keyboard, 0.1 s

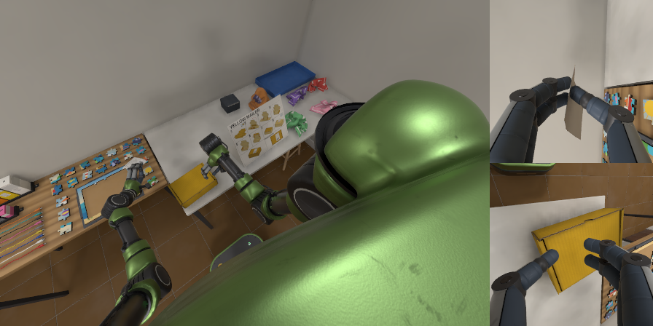R -184 796 393, -41 87 -29, -71 -50 -50, 32, tips 0 -25 146, 12 24 147, -12 24 146. L -526 725 403, -7 0 100, 0 100 0, 0, tips 0 5 143, 12 -7 146, -12 -7 146. Base. Camera 948, 0 86 50, 100 0 0

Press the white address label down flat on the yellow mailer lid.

R> a21 r4 w7 L> d23 f6 s3 e2
